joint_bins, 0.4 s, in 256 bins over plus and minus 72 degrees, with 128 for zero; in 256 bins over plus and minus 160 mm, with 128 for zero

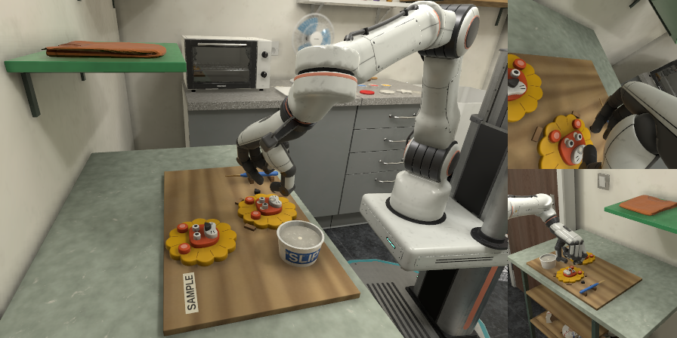R joints -35 17 87 -73 109 53, 558 182 73, -20 -17 -96, 61 -79 1, 11, tips 24 43 154, 25 89 157, 9 61 105, -14 58 94, -31 56 85. Torso joints 326. Base. Camera 664 759 391, -11 -90 -43, -99 11 4

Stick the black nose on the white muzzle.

128 119 140 135 100 120 13 129 131 128 129 125 127 129 129 125 128 128 125 128 128 126 128 128 128 128
